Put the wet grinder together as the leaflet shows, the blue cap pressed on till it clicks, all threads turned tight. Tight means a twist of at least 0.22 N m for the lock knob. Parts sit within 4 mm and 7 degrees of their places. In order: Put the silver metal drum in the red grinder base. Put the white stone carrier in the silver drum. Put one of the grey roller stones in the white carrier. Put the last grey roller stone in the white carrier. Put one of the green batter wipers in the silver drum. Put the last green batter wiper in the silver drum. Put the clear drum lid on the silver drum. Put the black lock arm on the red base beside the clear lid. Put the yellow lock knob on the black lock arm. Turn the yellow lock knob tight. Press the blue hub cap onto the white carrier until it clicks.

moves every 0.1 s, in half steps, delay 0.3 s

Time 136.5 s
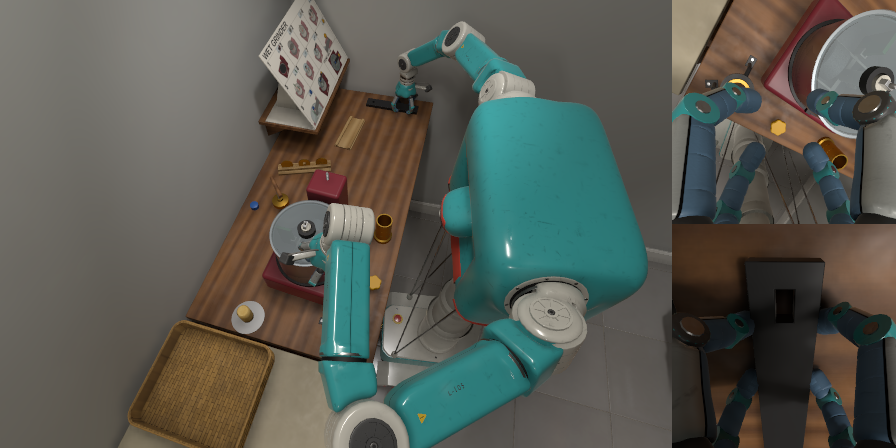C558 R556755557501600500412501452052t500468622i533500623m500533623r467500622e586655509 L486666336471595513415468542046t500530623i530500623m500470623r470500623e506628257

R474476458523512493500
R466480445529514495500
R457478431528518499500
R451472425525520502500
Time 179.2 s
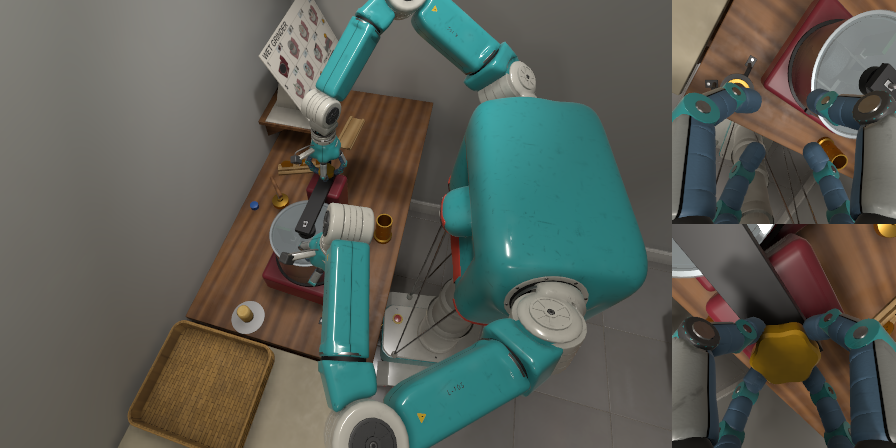C558 R485687416500600500528500596038t500474622i527500623m500526622r475500622e531592455 L486666336471595513415468542046t500530623i530500623m500470623r470500623e506628257

Rm499475488
R501496496500512500500t500524488i466501480m499469482r533501480e501492490
R501496496499538502500t500525487i464501479m499467481r534501479
R501496496499540502500i464501478m499467480r534501478
R501496496500522500500m499467481r534501479
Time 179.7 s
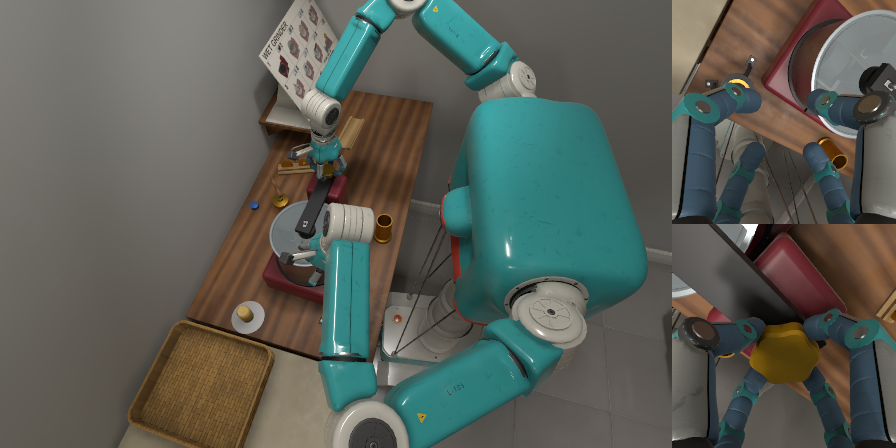C558 R485687416500600500530500595038t500474622i527500623m500526622r475500622e531591454 L486666336471595513415468542046t500530623i530500623m500470623r470500623e506628257

Ri465501479m499468481r533501479
Rt500524487i465501479m499468481r533501479
Ri465501479m499468481
Rt500513495i480500492m499482493r518500492
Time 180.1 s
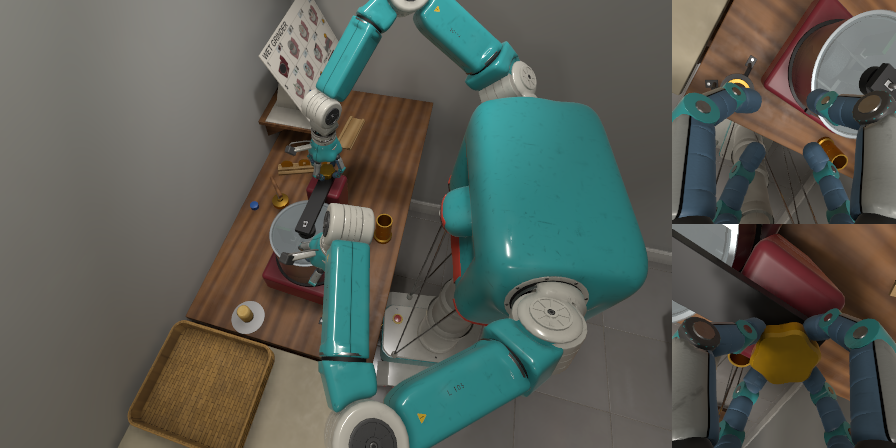C558 R485687416499600500551500586038t500475622i527500623m500526622r476500622e531590452 L486666336471595513415468542046t500530623i530500623m500470623r470500623e506628257

R501496496500496500500t500500501i499500500m500499500r501500500
R501496496500494500500t500498500i501500500m500501500r499500500
R501496498500492500500t500497500i502500500m500502500r498500500
R501498498500468500500t500497500i503500500m500503500r497500500
R503498499500424500500t500495500i505500500m500504500r493500500e497518522
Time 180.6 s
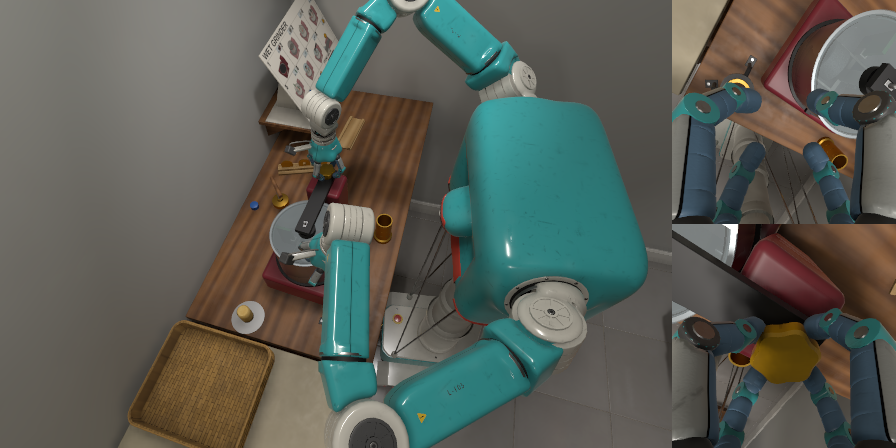C558 R485687416499600500549500587041t500473623i529500623m500528623r474500623e531590452 L486666336471595513415468542046t500530623i530500623m500470623r470500623e506628257

R502498501500392500500m500505500
R502498501500382500500t500497500i503500500e496528532
R502496501500384500500t500498500m500502500
R503496499501382498500
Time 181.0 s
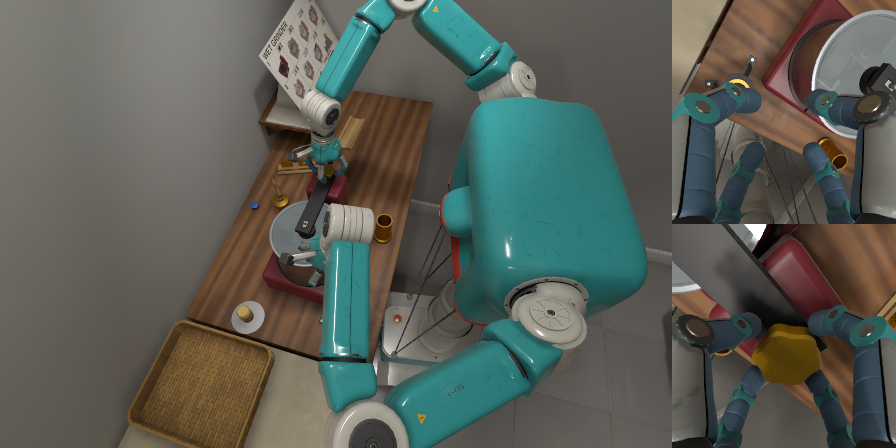C558 R485687415499600500501500600050t500468623i533500623m500532623r469500623e531593457 L486666335471595514415468542046t500530623i530500623m500470623r470500623e506628257

R502498501501382498500e493526521
R502498501498382499500
R503498499498380499500
R502498501500384500500e494522511
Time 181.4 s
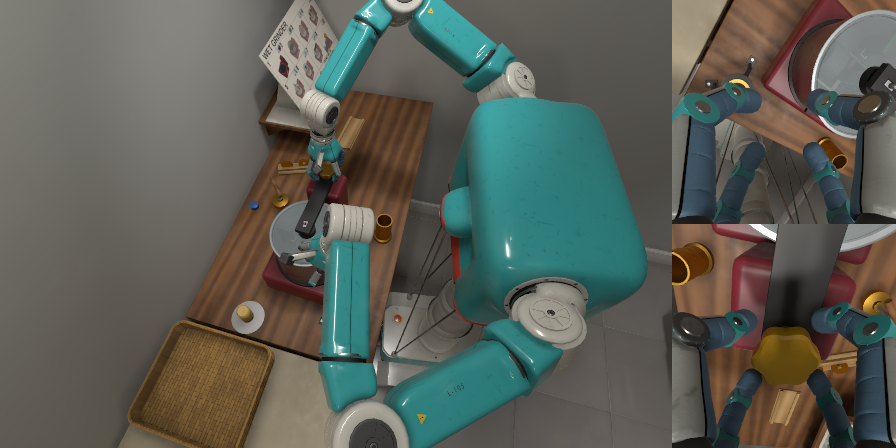C558 R485687416501600500424501565054t500466623i534500623m500534623r467500623e529599462 L486666335471595514415468542046t500530623i530500623m500470623r470500623e506628257

R500496500500382500500
R501496498500382500500
R503498499500382500500e494520506
R502498501500382500500
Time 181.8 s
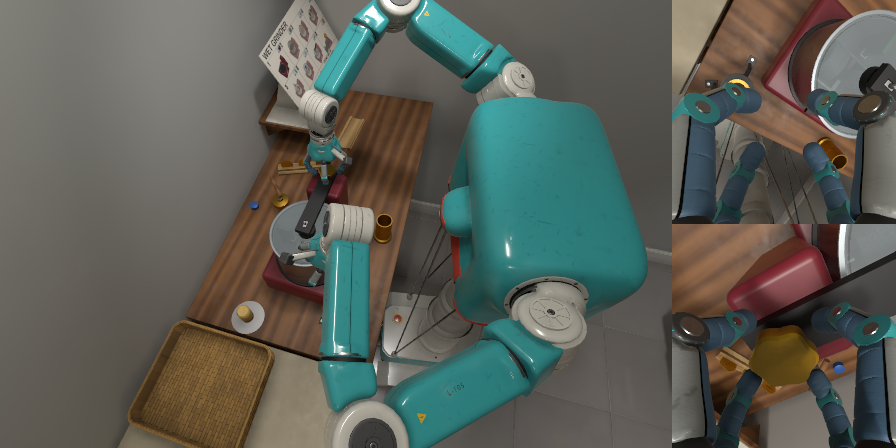C558 R485687415502600500404502471054t500466623i534500623m500534623r467500623e528605466 L486666335471595514415468542046t500530623i530500623m500470623r470500623e506628257

R503496499500382500500
R503496499500382500500e496516505
R502498501502382501500
R503498499502382501500e497514503
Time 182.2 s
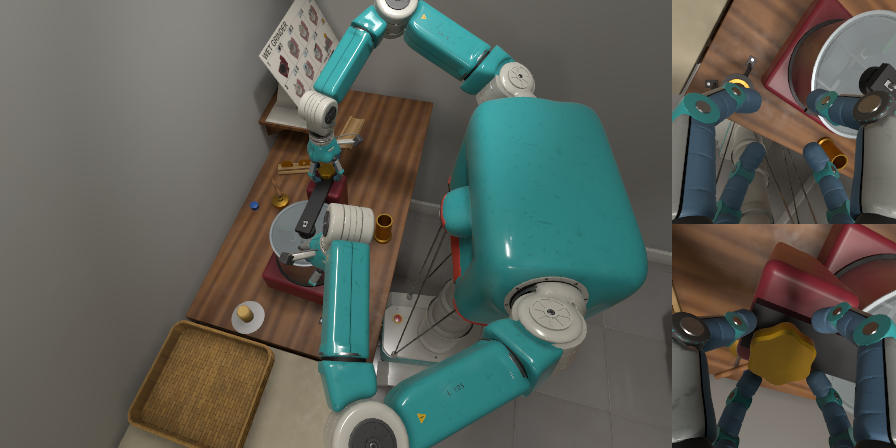C558 R485687415502600501453502412054t500466623i534500623m500534623r467500623e527609468 L486666335471595514415468542046t500530623i530500623m500470623r470500623e506628257

R503498499501382498500
R503496499501382498500e499514508
R502498501500382500500
R502496501500382500500e501510509
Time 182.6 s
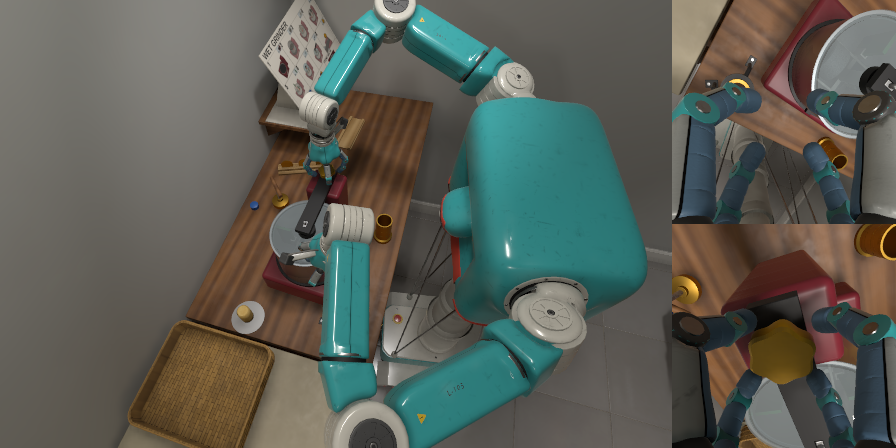C558 R485687415501600503539502408054t500466623i534500623m500534623r467500623e527613469 L486666335471595514415468542046t500530623i530500623m500470623r470500623e506628257

R504498501500382500500
R503496499500382500500e502508507
R502498501501382498500
R502498501501382498500
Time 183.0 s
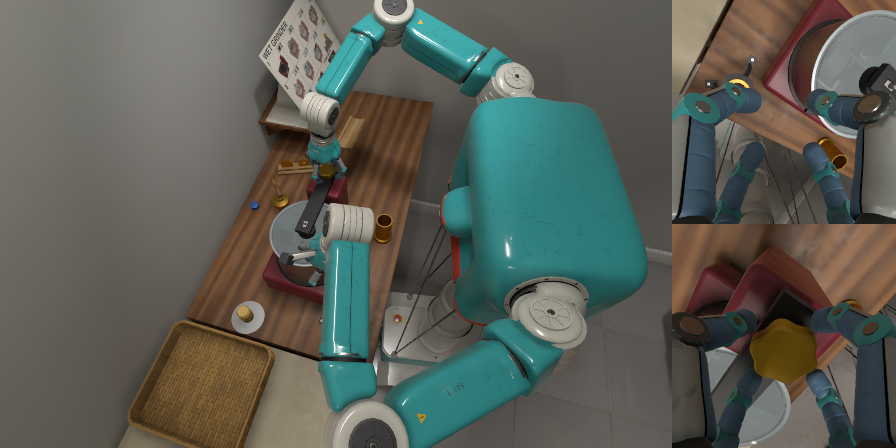C558 R485687415500600502596501471054t500466623i534500623m500534623r467500623e527615471 L486666335471595514415468542046t500530623i530500623m500470623r470500623e506628257

R502498501500408500500
R502496501500454500500
R503496499
hold
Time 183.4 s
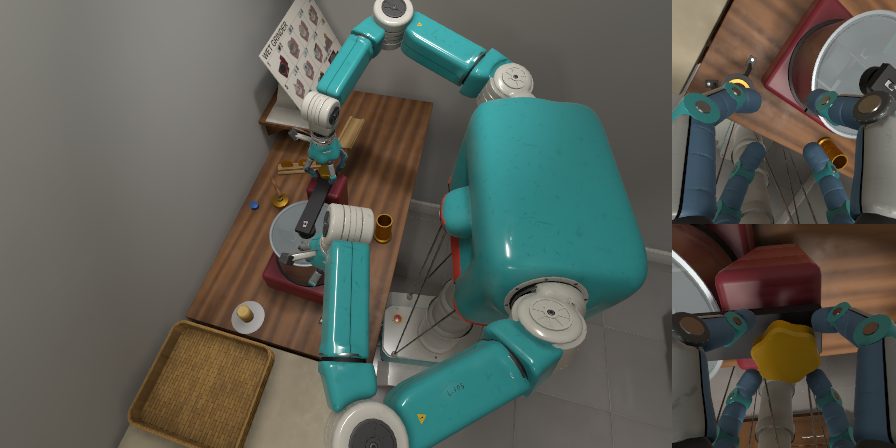C558 R485687415499600501587500550054t500466623i534500623m500534623r467500623e527619473 L486666335471595514415468542046t500530623i530500623m500470623r470500623e506628257

hold
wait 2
R502498501
hold
hold
